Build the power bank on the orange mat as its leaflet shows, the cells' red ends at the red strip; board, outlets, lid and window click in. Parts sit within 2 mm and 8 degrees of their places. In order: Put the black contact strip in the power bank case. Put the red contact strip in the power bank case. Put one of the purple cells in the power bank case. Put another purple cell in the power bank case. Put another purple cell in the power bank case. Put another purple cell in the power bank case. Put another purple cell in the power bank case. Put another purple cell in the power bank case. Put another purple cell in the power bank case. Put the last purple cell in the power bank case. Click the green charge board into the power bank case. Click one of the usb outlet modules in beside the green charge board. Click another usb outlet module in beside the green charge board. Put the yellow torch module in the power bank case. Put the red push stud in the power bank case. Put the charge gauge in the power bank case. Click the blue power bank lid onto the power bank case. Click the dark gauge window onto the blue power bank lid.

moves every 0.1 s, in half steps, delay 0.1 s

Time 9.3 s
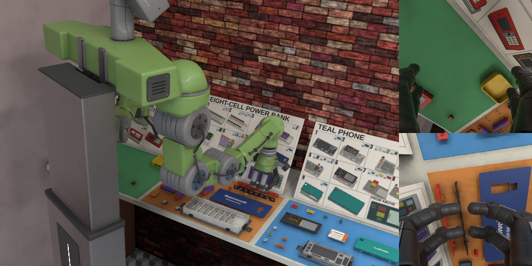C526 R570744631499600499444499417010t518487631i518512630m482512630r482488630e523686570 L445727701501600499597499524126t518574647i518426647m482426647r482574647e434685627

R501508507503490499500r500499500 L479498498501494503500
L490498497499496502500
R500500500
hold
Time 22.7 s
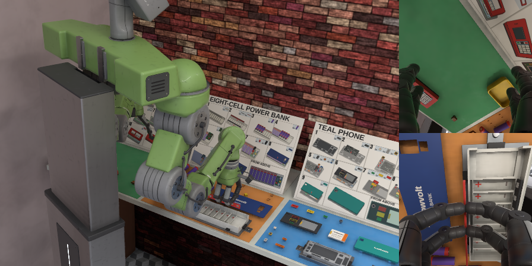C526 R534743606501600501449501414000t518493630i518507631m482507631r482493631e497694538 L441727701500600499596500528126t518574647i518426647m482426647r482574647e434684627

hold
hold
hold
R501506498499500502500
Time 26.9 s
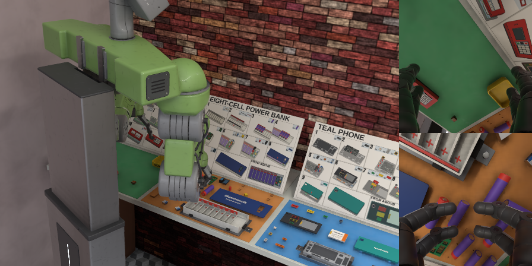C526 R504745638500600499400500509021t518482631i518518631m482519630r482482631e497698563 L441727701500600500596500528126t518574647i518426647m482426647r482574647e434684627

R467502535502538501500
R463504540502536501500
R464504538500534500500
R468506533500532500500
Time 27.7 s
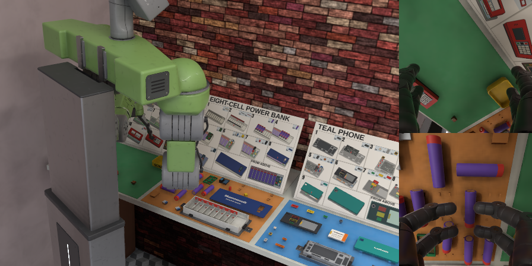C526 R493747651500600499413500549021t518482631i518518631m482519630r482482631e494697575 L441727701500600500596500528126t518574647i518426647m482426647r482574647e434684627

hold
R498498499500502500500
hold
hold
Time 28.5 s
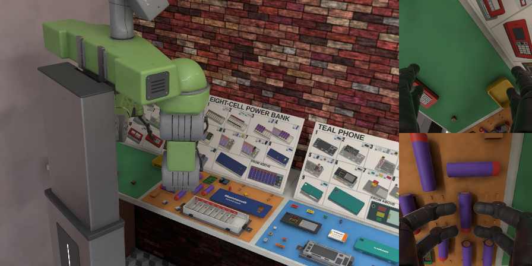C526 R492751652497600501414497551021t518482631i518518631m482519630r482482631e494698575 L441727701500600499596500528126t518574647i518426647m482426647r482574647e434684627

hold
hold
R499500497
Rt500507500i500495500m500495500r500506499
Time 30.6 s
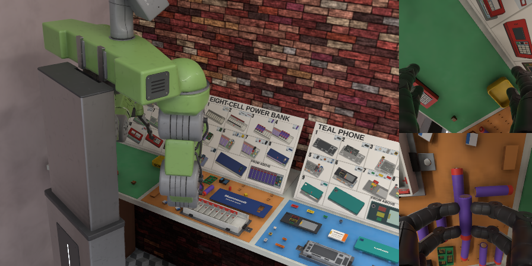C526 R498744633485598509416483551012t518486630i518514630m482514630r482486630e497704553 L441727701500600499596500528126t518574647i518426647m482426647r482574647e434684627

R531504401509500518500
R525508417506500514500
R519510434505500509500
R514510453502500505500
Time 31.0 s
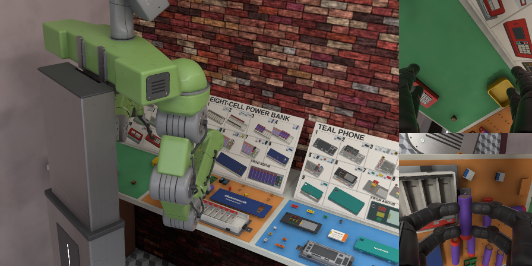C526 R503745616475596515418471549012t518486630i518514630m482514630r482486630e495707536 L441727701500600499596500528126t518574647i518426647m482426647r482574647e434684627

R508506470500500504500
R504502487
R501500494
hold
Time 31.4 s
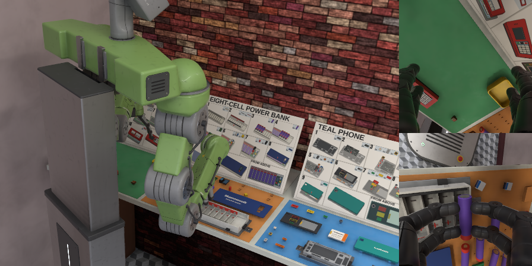C526 R504746612473595516419469549012t518486630i518514630m482514630r482486630e494707533 L441727701500600499596500528126t518574647i518426647m482426647r482574647e434684627

hold
R499508497
R499516497
R499516497
R499512497t500503498i500494497m500495497r500506497
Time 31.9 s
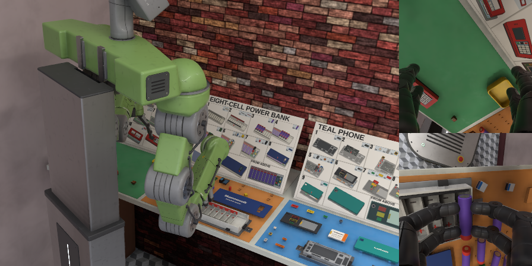C526 R504748612473595515419469549012t518486630i518514630m482514630r482486630e494707532 L441727701500600500596500528126t518574647i518426647m482426647r482574647e434684627

Rt500501499i500498499m500498499r500502499
Rt500499500i500501500m500501500r500499500
R499500497t500499500i500502500
Rt500498500i500503500m500503500r500498500
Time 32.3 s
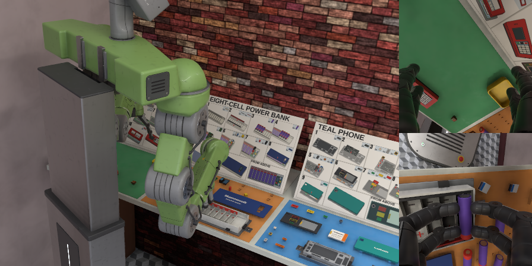C526 R504749612473595515419469549013t518486630i518514630m482515630r482486630e494707532 L441727701500600500596500528126t518574647i518426647m482426647r482574647e434684627

Rt500498500m500502500r500497500
Rr500498500
Rt500499500
Ri500501501
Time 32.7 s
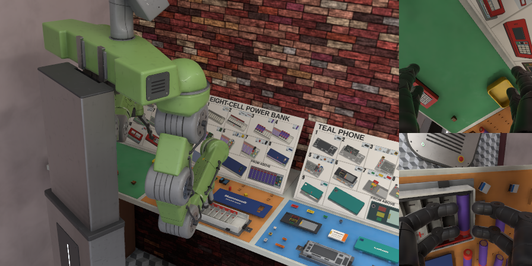C526 R504749612473595515419469549017t518483630i518516630m482516630r482483630e494707532 L441727701500600500596500528126t518574647i518426647m482426647r482574647e434684627

Ri500502501
Rm500501501
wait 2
R500484500
R501470507499498497500t500499500i500502501m500502500r500498500
R504464524495498488500i500501500
R506470543488500479500t500499500m500501500
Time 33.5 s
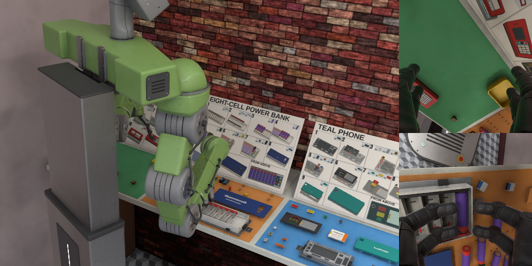C526 R504746612474595515418470549019t518483630i518518631m482517630r482483630e495707533 L441727701500600500596500528126t518574647i518426647m482426647r482574647e434684627

R507478555485500472500
R508488557483500471500
R508496557484500470500
R508498557484500470500
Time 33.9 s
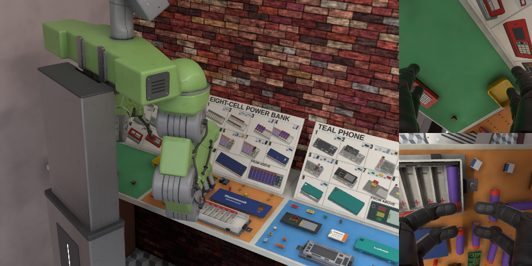C526 R506742622490599505415489551021t518482630i518519631m482518630r482482630e497703547 L441727701500600500596500528126t518574647i518426647m482426647r482574647e434684627

R507504555486500471500
R506508552486498473500
R506516543489498477500
R506520534494500481500
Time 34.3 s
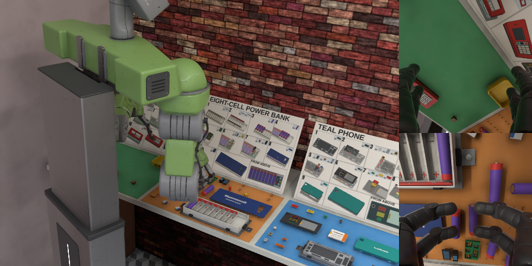C526 R508744635513599492415515550021t518482630i518519631m482518630r482481630e496697566 L441727701500600500596500528126t518574647i518426647m482426647r482574647e434684627

R503518521497500487500
R501512512499500493500
R501504503
hold
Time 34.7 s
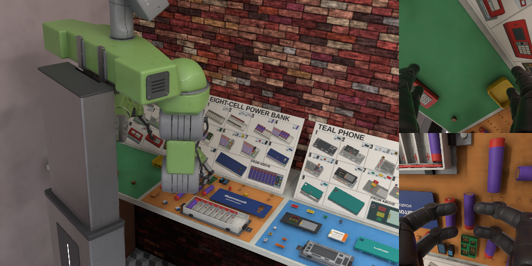C526 R509747640521597489417524550021t518482630i518519631m482518630r482481630e495697571 L441727701500600500596500528126t518574647i518426647m482426647r482574647e434684627

hold
R499500497500500500500
R501502498
R502508501
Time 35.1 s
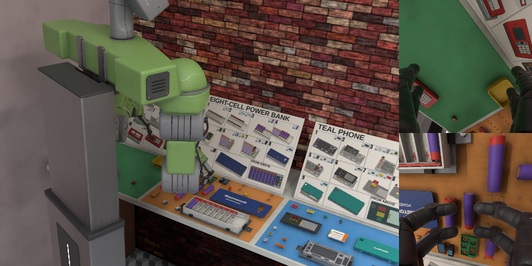C526 R509747640521597489417524550021t518482630i518519631m482518630r482481630e495697571 L441727701500600499596500528126t518574647i518426647m482426647r482574647e434684627

R503516504497500501500
R503522504
R502526501
R501522498
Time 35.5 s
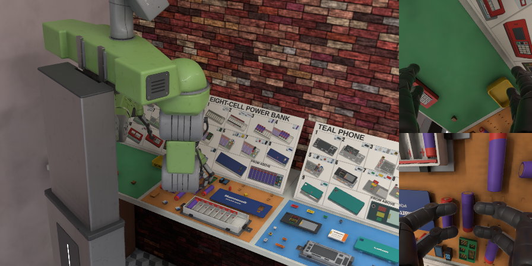C526 R510751641521597487417525549021t518482630i518519631m482518630r482481630e495698572 L441727701500600500596500528126t518574647i518426647m482426647r482574647e434684627

R499514497
hold
hold
hold
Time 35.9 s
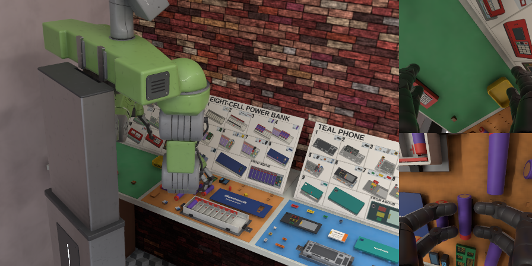C526 R510754641521597487416524549021t518482630i518519631m482518630r482481630e495698572 L441727701500600500596500528126t518574647i518426647m482426647r482574647e434684627

Rt500505500i500495500m500495500r500505500
hold
Ri500495500m500495500r500505500
Rt500499500m500498500r500501500
R499500497t500500499i500497498m500497498r500503498
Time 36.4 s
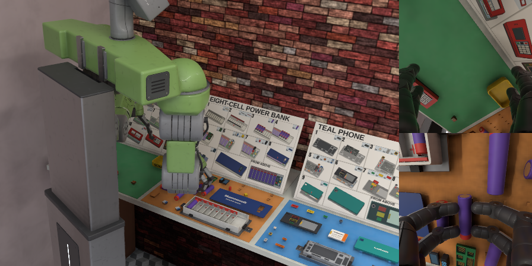C526 R510754641521597487416524549014t518485631i518515631m482515631r482485631e495698572 L441727701500600499596500528126t518574647i518426647m482426647r482574647e434684627

Rt500503497i500494496m500494496r500506496
Rt500505497i500493495m500493495r500508495
Ri500494497m500494497r500508496
hold
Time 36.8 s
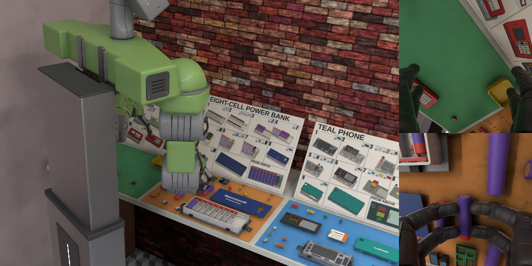C526 R510754641521597487416524549012t518485630i518514630m482514630r482485630e495699572 L441727701500600499596500528126t518574647i518426647m482426647r482574647e434684627

hold
R500484491501500503500
R501470480504500506500m500493497
R501458458509500513500
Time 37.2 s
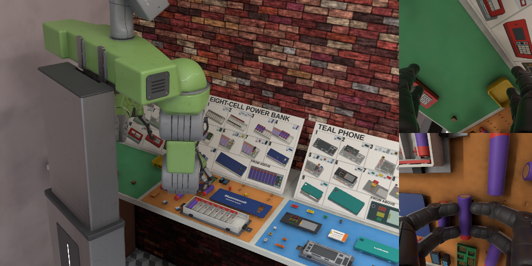C526 R510751639519598488416522550012t518485630i518514630m482514630r482485630e496698570 L441727701500600499596500528126t518574647i518426647m482426647r482574647e434684627

R500456433513500520500
R499468420514500525500
R500484418515500528500
R500496422514500529500
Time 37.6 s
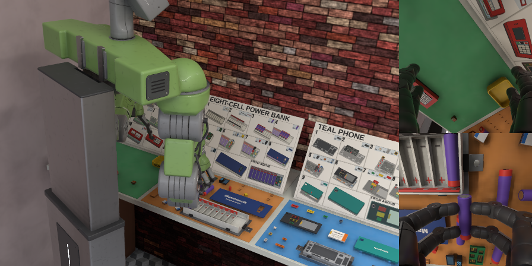C526 R509745625503600499414503551012t518486630i518514630m482514630r482486630e497702552 L441727701500600499596500528126t518574647i518426647m482426647r482574647e434684627

R500502428515500528500
R500506436513500524500
R499508444509500518500
R498506459505500512500
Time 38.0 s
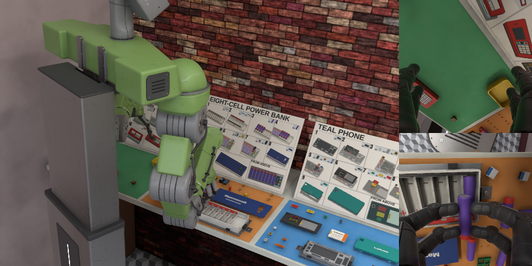C526 R509745612486599509415483550012t518486630i518514630m482514630r482486630e496705536 L441727701500600499596500528126t518574647i518426647m482426647r482574647e434684627

R497504474504500506500
R499502488
R500500496499500502500
R499500497
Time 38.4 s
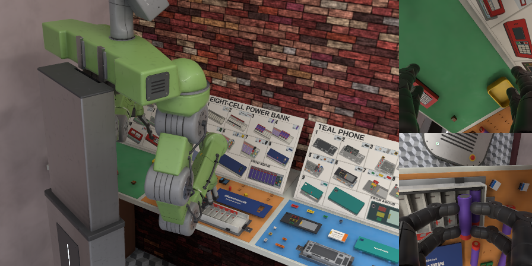C526 R509746609483598511416480550012t518486630i518514630m482514630r482486630e494706533 L441727701500600500596500528126t518574647i518426647m482426647r482574647e434684627

hold
hold
hold
R499510497
R501520498
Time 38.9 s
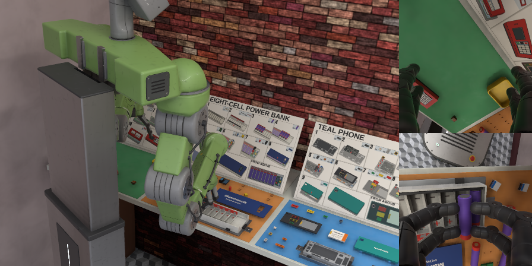C526 R509746609482598510416480550012t518486630i518514630m482514630r482486630e494706533 L441727701500600500596500528126t518574647i518426647m482426647r482574647e434684627

R501522498502502501500
R501516498t500503499i500495498m500494497r500506497
R499508497t500501499i500498499m500498499r500502499
R499502497t500499500i500501500m500501500r500499500
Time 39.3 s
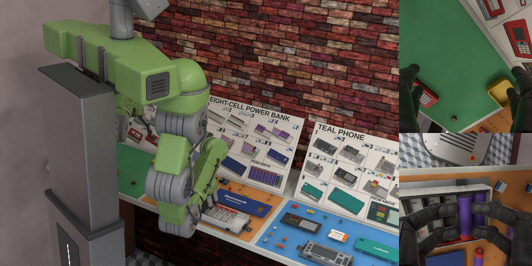C526 R509750609482598511416479550012t518485630i518514630m482514630r482485630e494707532 L441727701500600500596500528126t518574647i518426647m482426647r482574647e434684627

Rt500498500
Rt500498500i500503500m500502500r500498500
Ri500502500m500502500
Ri500502500
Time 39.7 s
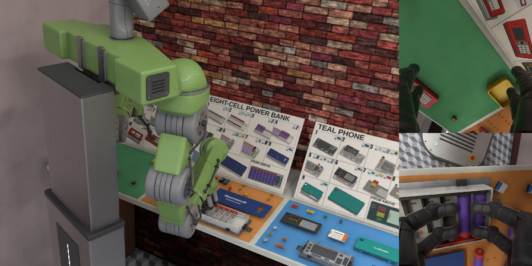C526 R509750609482598511416479550016t518484630i518515630m482515630r482484630e494707532 L441727701500600500596500528126t518574647i518426647m482426647r482574647e434684627

hold
hold
R497482501t500499500i500503501m500503501r500499500
R494468504501496498500
R489468508499486497500t500499500r500499500
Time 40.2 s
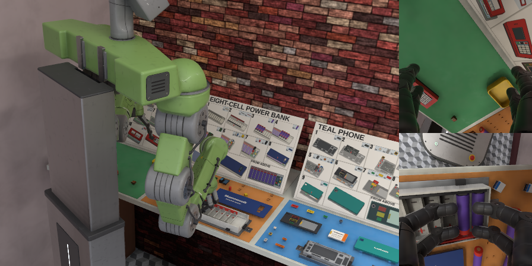C526 R508747610482598511416479549019t518483630i518518630m482517630r482483630e494706533 L441727701500600500596500528126t518574647i518426647m482426647r482574647e434684627

R484478514499474497500t500499501r500499500
R480484522499466497500
R476488526499462497500r500499500
R472492529498462495500
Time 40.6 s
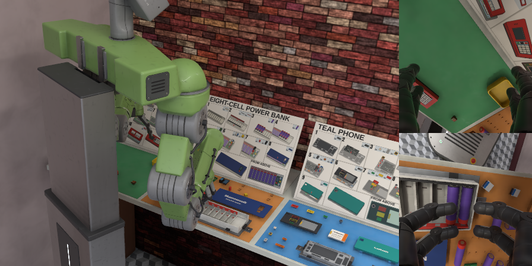C526 R504744614483598506406481530021t518482630i518518631m482518631r482482630e496704538 L441727701500600500596500528126t518574647i518426647m482426647r482574647e434684627

R472492531500462496500
R474494525500464496500
R479496521502464496500
R480498517502462496500
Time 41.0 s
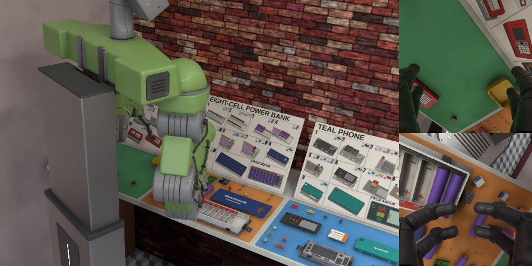C526 R500743619485599502401485507021t518482631i518518631m482518631r482482630e497702544 L441727701500600500596500528126t518574647i518426647m482426647r482574647e434684627

R481496520502462496500
R479498521502462496500
R478498523502464496500
R478498523502464496500
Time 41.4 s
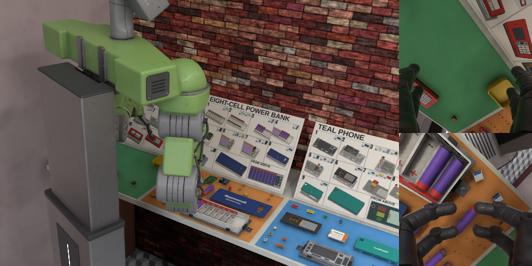C526 R496743624487599499403487480021t518482631i518518631m482518631r482482630e496700549 L441727701500600500596500528126t518574647i518426647m482426647r482574647e434684627

R476498522502462496500
R477500520502462496500
R480500519502464496500
R482500518503464495500
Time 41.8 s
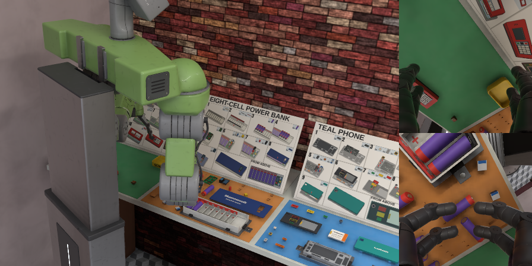C526 R491743629491600496413490452021t518482631i518518631m482518631r482482630e495698556 L441727701500600500596500528126t518574647i518426647m482426647r482574647e434684627

R481500520503462495500
R475504523502462496500
R470508530504464497500
R471512528504464497500
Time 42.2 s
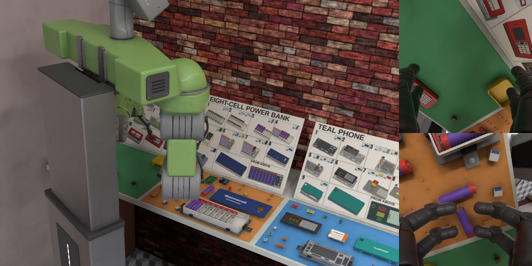C526 R487744634495600495426493433021t518482631i518518631m482518631r482482630e494696560 L441727701500600500596500528126t518574647i518426647m482426647r482574647e434684627

R476512522504466497500
R481510515503472499500
R486510511503478499500
R491506509503486499500
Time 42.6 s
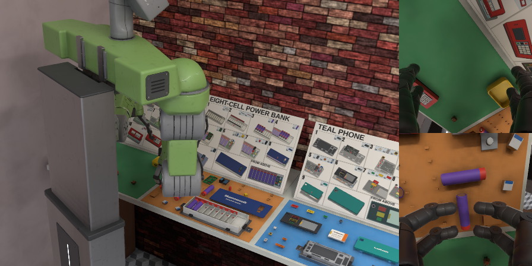C526 R482747638498600495443495418021t518482631i518518631m482518631r482482630e491696565 L441727701500600500596500528126t518574647i518426647m482426647r482574647e434684627

R494502504503492499500
R497500501502496501500
R499500497502498501500
hold
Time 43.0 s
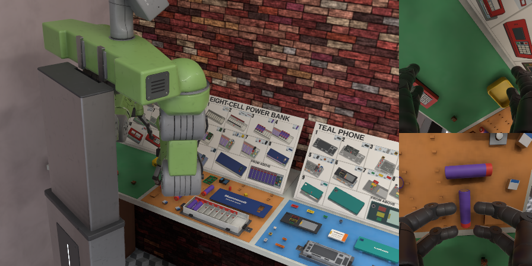C526 R481747640498600497448496415021t518482631i518518631m482518631r482482630e491696566 L441727701500600499596500528126t518574647i518426647m482426647r482574647e434684627

hold
R501514498
R501528498
R499532497
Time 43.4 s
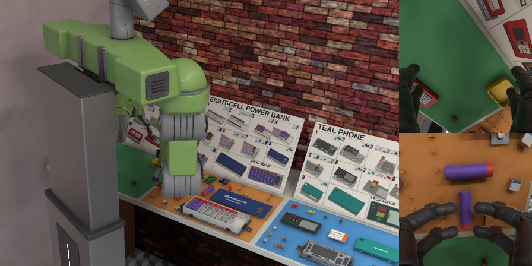C526 R481750640498600497448496415021t518482631i518518631m482518631r482482630e491697566 L441727701500600500596500528126t518574647i518426647m482426647r482574647e434684627

R499524497
hold
hold
R499500497
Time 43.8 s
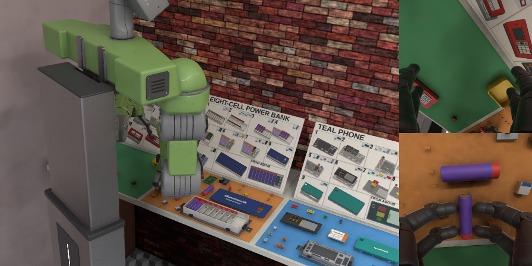C526 R481754640498600497448496415021t518482631i518518631m482518631r482482630e491698565 L441727701500600499596500528126t518574647i518426647m482426647r482574647e434684627

Rt500503500i500497500m500497500r500503500
Rt500505500i500495500m500495500r500505500
Rt500505500i500495500m500495500
Rt500504500i500495500m500495500r500505500
